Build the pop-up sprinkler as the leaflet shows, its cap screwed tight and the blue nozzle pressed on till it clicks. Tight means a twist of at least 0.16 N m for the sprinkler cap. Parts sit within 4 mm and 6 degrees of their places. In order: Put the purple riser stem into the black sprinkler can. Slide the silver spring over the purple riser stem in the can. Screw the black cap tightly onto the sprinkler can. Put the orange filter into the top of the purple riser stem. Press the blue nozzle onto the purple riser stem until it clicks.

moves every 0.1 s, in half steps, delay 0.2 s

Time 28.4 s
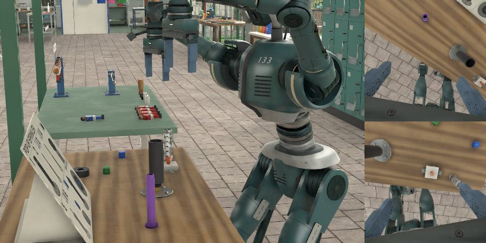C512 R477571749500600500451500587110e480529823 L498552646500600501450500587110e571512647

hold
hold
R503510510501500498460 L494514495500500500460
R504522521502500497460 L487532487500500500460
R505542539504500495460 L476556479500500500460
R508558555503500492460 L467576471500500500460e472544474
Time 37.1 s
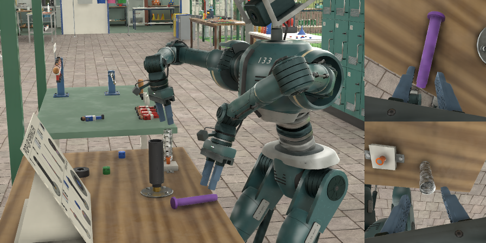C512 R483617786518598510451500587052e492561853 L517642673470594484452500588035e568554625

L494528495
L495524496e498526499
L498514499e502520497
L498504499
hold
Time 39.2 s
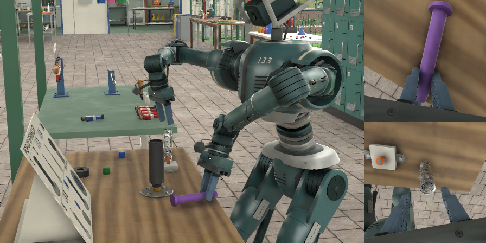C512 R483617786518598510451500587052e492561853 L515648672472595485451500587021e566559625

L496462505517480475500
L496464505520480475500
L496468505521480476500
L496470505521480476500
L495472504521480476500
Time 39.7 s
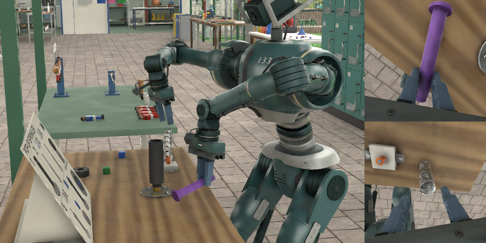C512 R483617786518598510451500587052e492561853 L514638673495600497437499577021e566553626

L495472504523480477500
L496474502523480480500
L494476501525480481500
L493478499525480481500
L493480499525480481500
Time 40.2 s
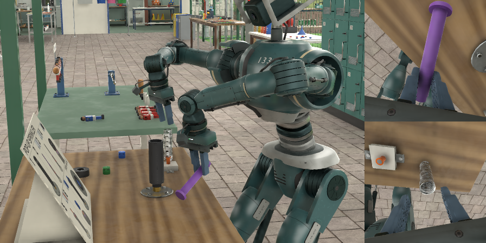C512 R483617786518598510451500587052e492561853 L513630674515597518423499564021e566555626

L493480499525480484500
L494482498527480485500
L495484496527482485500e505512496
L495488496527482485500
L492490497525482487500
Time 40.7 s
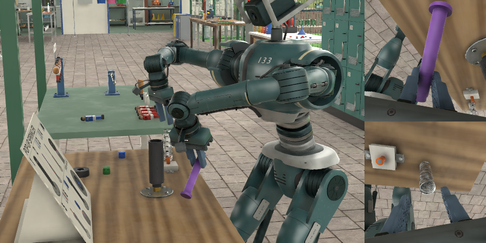C512 R483617786518598510451500587052e492561853 L511624674524586545412499548021e567559625

L494492495526482490500
L495492494527480491500
L495494494527480491500
L496496495527482491500
L496498495528482494500
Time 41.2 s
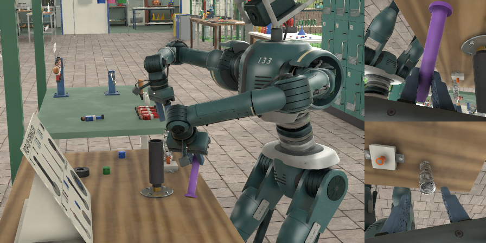C512 R483617786518598510451500587052e492561853 L509621672523569569405499532021e569565624

L495500494528482494500
L495502494526482495500
L498504493526484495500
L498508493527484498500
L498510493524484498500
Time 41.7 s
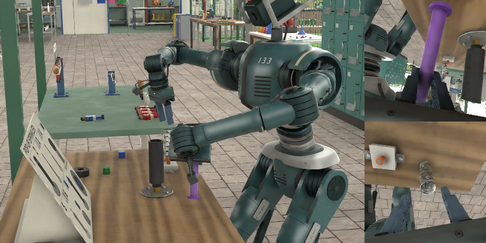C512 R483617786518598510451500587052e492561853 L508621671513548587401500515021e572573622

L499514494517488498500
L500518497511494499500
L500520500
L500518500
L500510500500500500500
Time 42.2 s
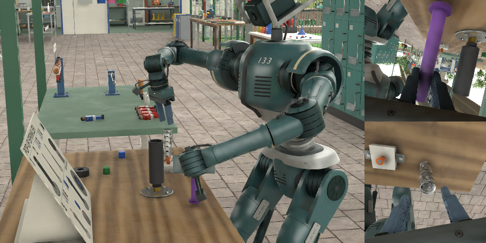C512 R483617786518598510451500587052e492561853 L507624669503530595400500503021e575580622

hold
hold
L500504500500500500515
hold
hold
hold
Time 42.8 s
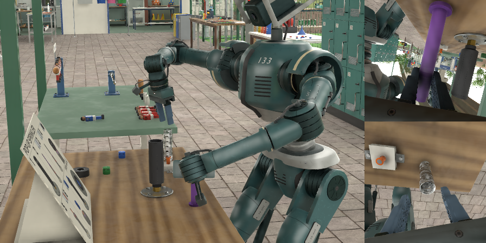C512 R483617786518598510451500587052e492561853 L507626669503529596400500503023e575582623

L501496496
L501488483
L500484474
L499482472e498486499
L499486479e496486499
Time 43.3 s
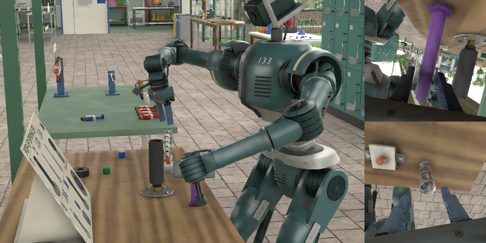C512 R483617786518598510451500587052e492561853 L507626668503529596400500503036e575581623

hold
hold
L500500500
hold
L500496500497500500506
L500490500492500501500
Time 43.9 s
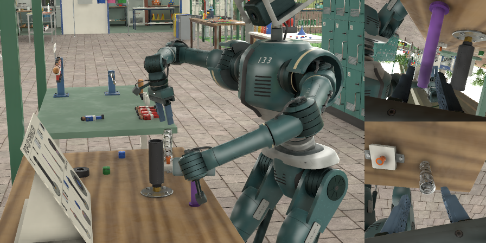C512 R483617786518598510451500587052e492561853 L507623663503529596400500503036e575579623

L501480498484500501500
L500468497474500500500
L498458499466500501500
L500454500463500502500
L500454500464500500500
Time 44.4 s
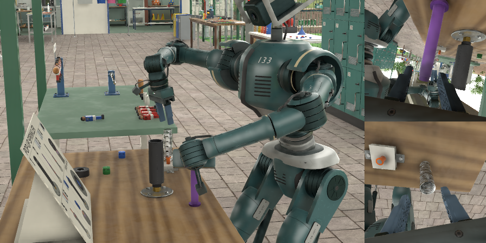C512 R483617786518598510451500587052e492561853 L507619663503540592400500503042e577574621

L500452500464498500500
L500452500463500502500
L500452503465500503500
L501454506466500501500e502446507
L501454508464500500500e497444510
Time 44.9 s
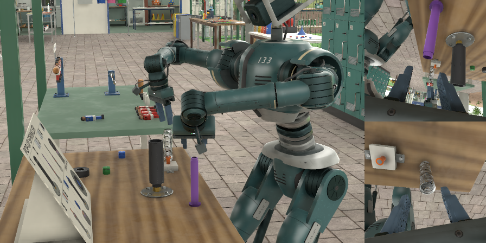C512 R483617786518598510451500587052e492561853 L507605663502571570400500503042e581557620

L500456513464500500500e492444514
L499460517466500501500
L500480520469500501500
L501512518469500501500
L500538513469500501500
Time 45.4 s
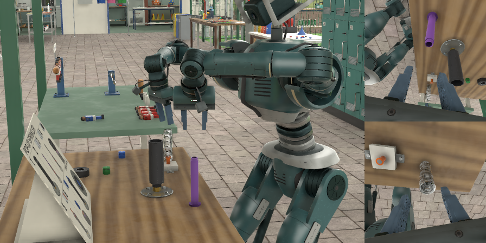C512 R483617786518598510451500587052e492561853 L507594666501589546400500503042e580545623

R500498500 L501548506466500501500
L500552500464500500500
L498552496466500501500
L499546494472500501500e474486518
L501532496480500500500
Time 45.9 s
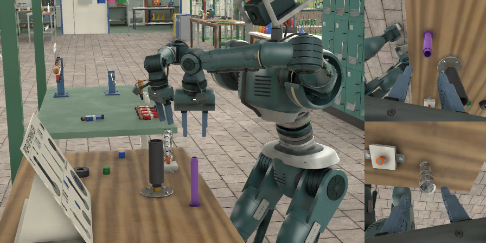C512 R483617786518598510451500587052e492561853 L508603669501599516400500503042e574540627

L500516497489500501500
hold
hold
hold
L498512499
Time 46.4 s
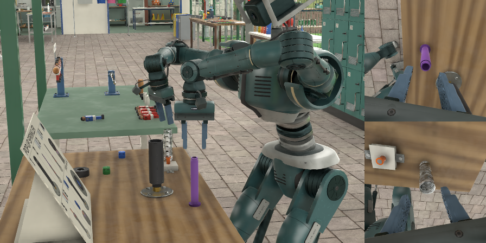C512 R483617786518598510451500587052e492561853 L507610668500600500400500503042e570537629

L500526497
L500536497
L498538499
L500534500
L500528500
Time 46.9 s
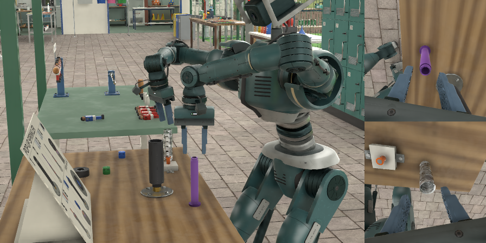C512 R483617786518598510451500587052e492561853 L507615667500600500400500503042e569540629

L500516500
hold
hold
L500500500500500500475
hold
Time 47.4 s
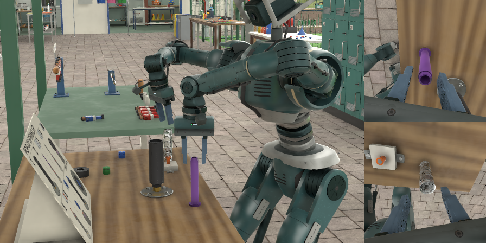C512 R483617786518598510451500587052e492561853 L507621667500600500400500503042e567542628

hold
hold
hold
hold
hold
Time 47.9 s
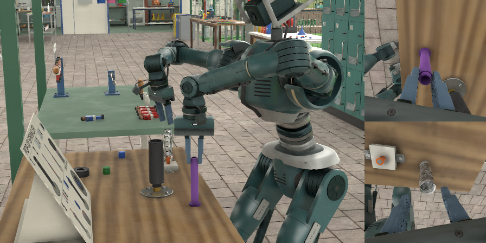C512 R483617786518598510451500587052e492561853 L507621667500600500400500503020e567542628

L500500500500500500494
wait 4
L500482500
L499460502
L492430507e506462512
L485408513
L477398523
L469398529
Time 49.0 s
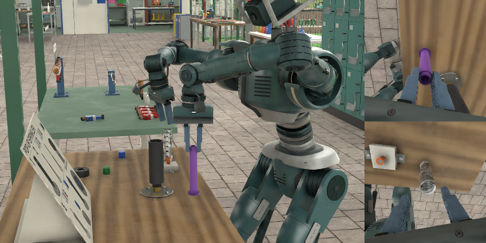C512 R483617786518598510451500587052e492561853 L506610668500600500400500503020e569538629

L460402535
L455406541
L450414548e456462557
L444420553
L437430558
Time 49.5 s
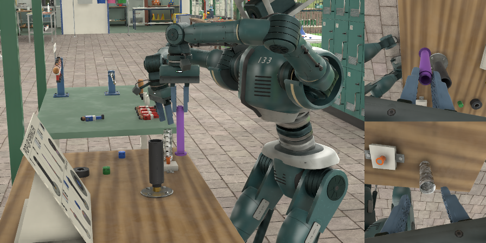C512 R483617786518598510451500587052e492561853 L496583677500600500400500503020e562528638

L433444560
L441476553
L452508542
L473528522
L489534507
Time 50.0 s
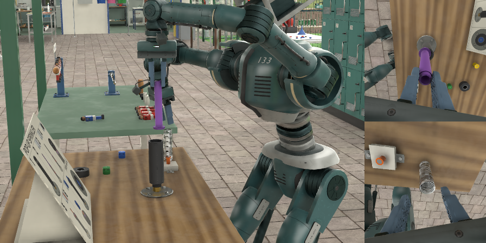C512 R483617786518598510451500587052e492561853 L480570692500600500400500503020e548523657

L497522500
hold
L500500500
hold
L503500500
L506506502
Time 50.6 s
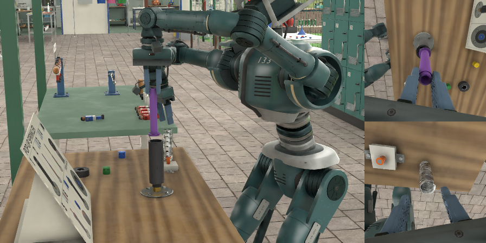C512 R483617786518598510451500587052e492561853 L477575694500600500400500503020e544526659

L506514505
L505520504e501498498
L503520502
L502518501
L500516500
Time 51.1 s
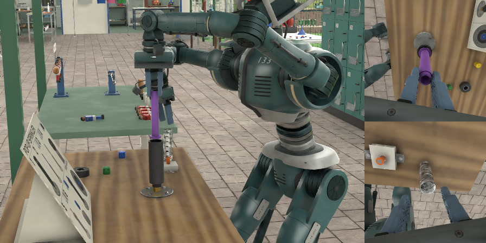C512 R483617786518598510451500587052e492561853 L478578695500600500400500503020e544526658

hold
L500502500
hold
hold
L500516500
L500534500
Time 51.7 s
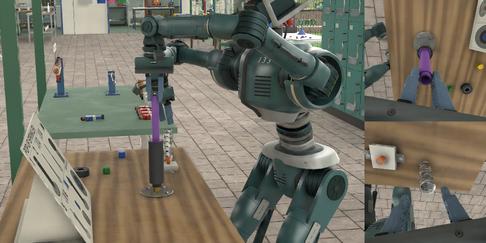C512 R483617786518598510451500587052e492561853 L479581695500600500400500503020e544526658

L500558500
L498576499
L498586499
L500584500
L500570500
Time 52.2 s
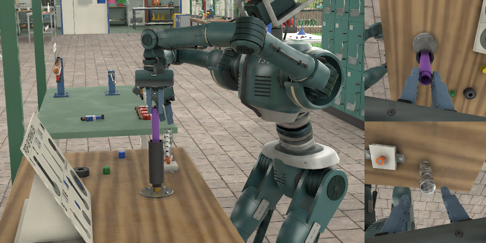C512 R483617786518598510451500587052e492561853 L478593695500600500400500503020e542531656

L500550500e493516499
L500534500
L500520500
L500510500
hold
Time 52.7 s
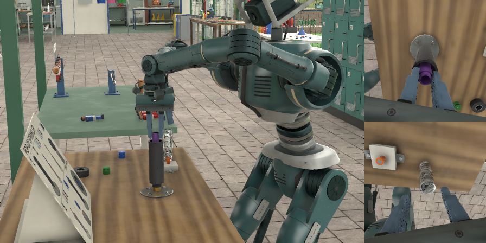C512 R483617786518598510451500587052e492561853 L479610695500600500400500503020e540538654

hold
hold
L500498503
hold
hold
hold
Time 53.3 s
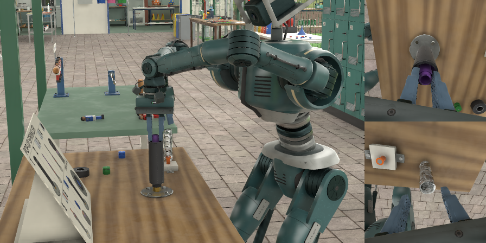C512 R483617786518598510451500587052e492561853 L479611695500600500400500503020e540538654

L500500500500500500513
hold
hold
hold
hold
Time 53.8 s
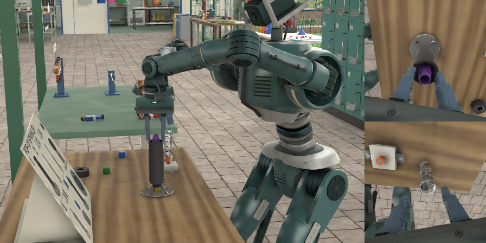C512 R483617786518598510451500587052e492561853 L479611695500600500400500503033e540538654

hold
L500486500
L503470500500500500526
L512460491
L528458481
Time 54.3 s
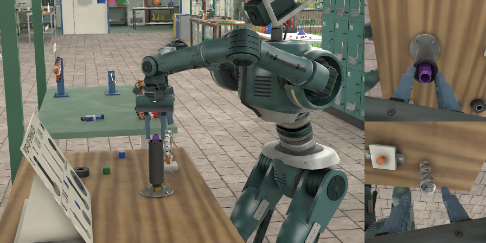C512 R483617786518598510451500587052e492561853 L479609695500600500400500503033e540538654

L551464467
L571474454
L582484447e574478441
L584492444e580484443
L587498444
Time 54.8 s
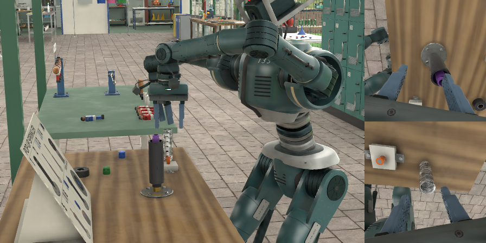C512 R483617786518598510451500587052e492561853 L491600687499600500400499503059e550532646

R502502501 L587502444
R503508502 L584506444
R504518505 L583510445
R502528507 L581516449e587518464
R502532507 L572520452e581520471
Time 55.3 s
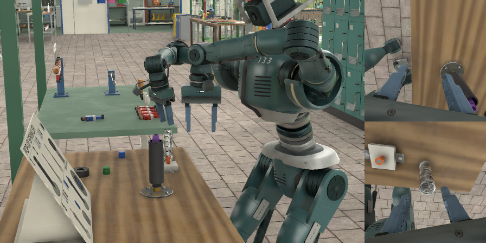C512 R484618786518598510451500587052e493561853 L514600672499600500400499503059e573531631

R501530506 L551522467
R500522503 L529522482
R500512500 L512514491
R500504500
hold
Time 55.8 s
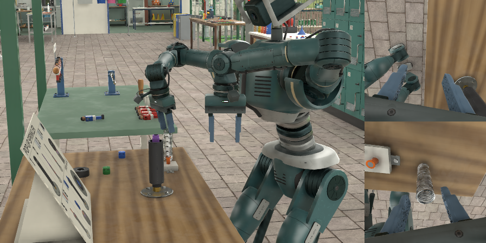C512 R484625788518598510451500587052e493563854 L529605663500600501400500503059e591537624

R500500500500500500475
R500500500
hold
hold
hold
hold
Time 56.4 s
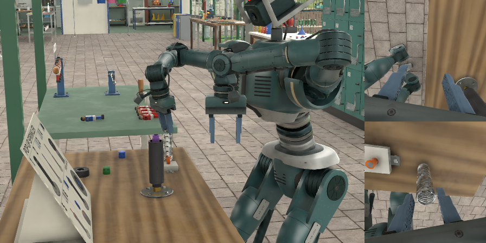C512 R484625788518598510451500587034e493563854 L529605663500600500400500503059e592537623

hold
R500500500500500500495
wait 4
R499484494
R498466483
R496448459
R496436436
R496432421
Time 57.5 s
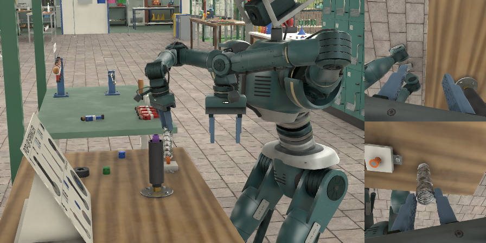C512 R484622786518598510451500587031e492562853 L529605663500600500400500503059e592537623

R496434414e449436419
R494436409e456434413
R494436409
R494440407500500500500
R495442405
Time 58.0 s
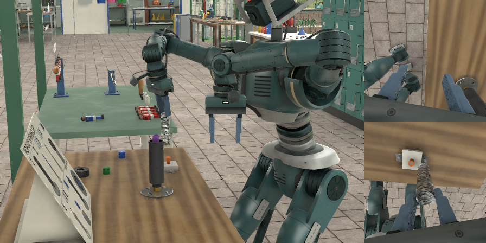C512 R483604765518598511451500587031e479547834 L529605663500600500400500503059e592537623

R495444405
R492444405e493458408
R494446404e500460406
R493448401e504468404
R493452401e508476402
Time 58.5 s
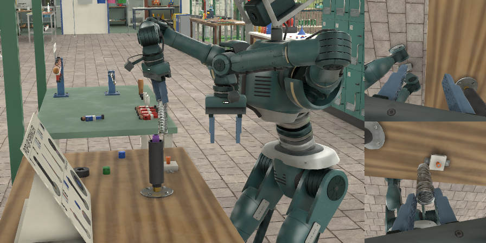C512 R481588739518598511451499587031e473535808 L529605663500600500400500503059e592537623

R493454401e515480400
R493458398e521486395
R494466397e527494394
R494484407e528504402
R495502422e525512418
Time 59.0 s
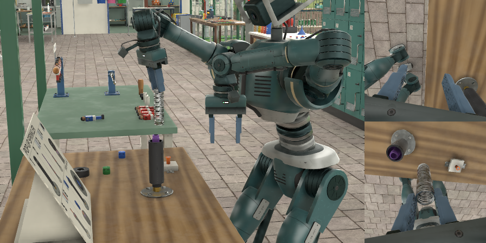C512 R479575712518598511451500587031e476528780 L529605663500600500400500503059e592537623

R496520454
R496528482
R497520498
hold
hold
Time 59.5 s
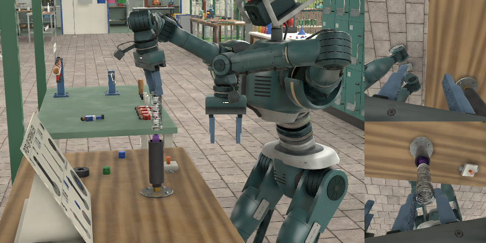C512 R479576695518598511451500587031e481531763 L529605663500600500400500503059e592537623

hold
R496508499
R491518498500500497500
R494526498
R497530500
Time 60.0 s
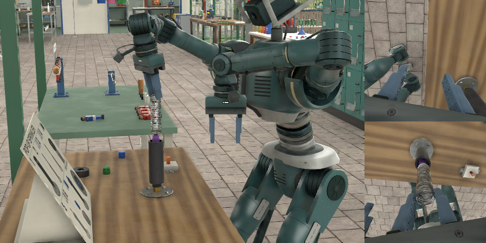C512 R478579695518598510451500587031e480532763 L529605663500600500400500503059e592537623

R502532501
R500536500
R500550500
R500564500
R500574500e489526501
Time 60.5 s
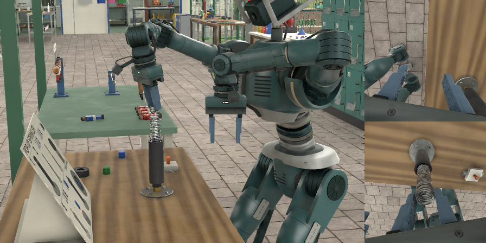C512 R477587695519598510451500587031e478536763 L529605663500600500400500503059e592537623

R500574500
R502564501
R500550500
R500534500
R500522500
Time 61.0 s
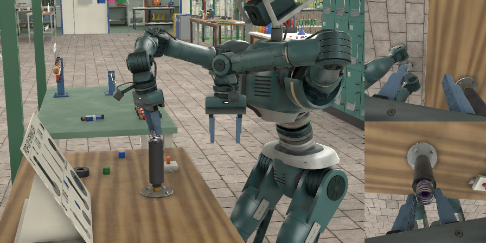C512 R477606695519598510451500587031e475543763 L529605663500600500400500503059e592537623

hold
R500502500
hold
hold
R500500500500500500513
hold
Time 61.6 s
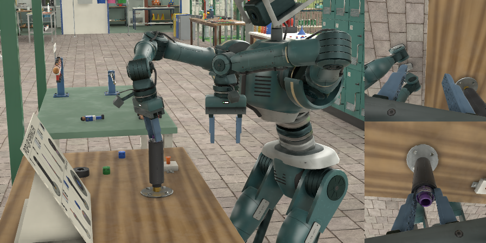C512 R477610695519598510451500587031e474546763 L529605663500600500400500503059e592537623

hold
hold
hold
hold
hold
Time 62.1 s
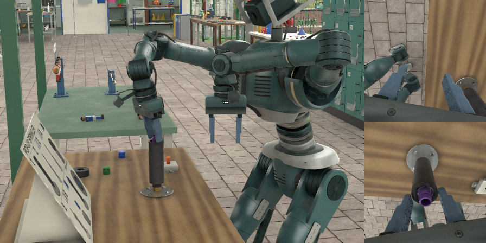C512 R477610695519598510451500587044e474546763 L529605663500600500400500503059e592537623

hold
R500484500
R499468502500500500534
R489452507499502502500
R475446516499504504500
